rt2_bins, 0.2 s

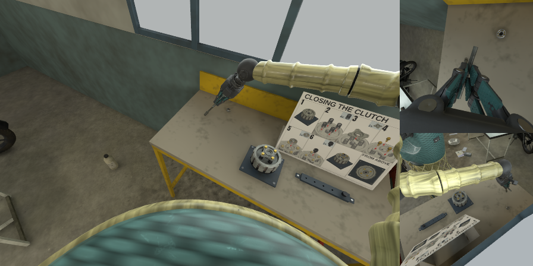R 815 19 163, 21 43 -88, -38 -79 -48, 8. Base. Camera 127 12 728, 63 10 -77, 15 -99 0

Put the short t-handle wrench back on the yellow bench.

0 125 119 112 115 134 130 254 128 128 128
